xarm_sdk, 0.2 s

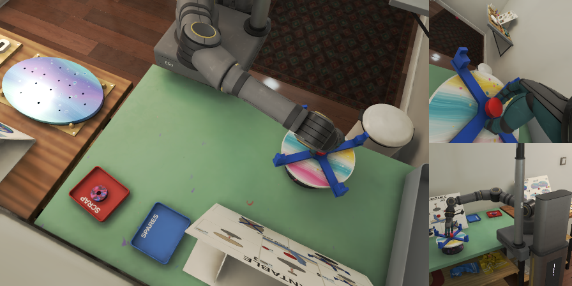R 282 478 114, 1 0 -100, -78 62 -1, 43, tips 13 11 105, 18 67 105, 4 67 106. Base. Camera 759 361 851, -44 -18 -88, -42 91 3
arm.set_servo_cartesian([281.7, 478.2, 113.7, -179.4, 0.5, -128.7])
arm.set_gripper_position(455)
arm.move_thumb(12.6, 11.4, 104.6)
arm.move_index(17.9, 67.1, 105.5)
arm.move_middle(3.7, 67.2, 105.6)
base.move(0.0, 0.0, 0.0)

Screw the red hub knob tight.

arm.set_servo_cartesian([280.2, 478.2, 112.9, -179.7, -0.1, -106.3])
arm.set_gripper_position(460)
arm.move_thumb(12.7, 10.6, 104.5)
arm.move_index(17.0, 67.9, 105.4)
arm.move_middle(3.8, 67.2, 105.7)
base.move(0.1, -0.1, 0.0)
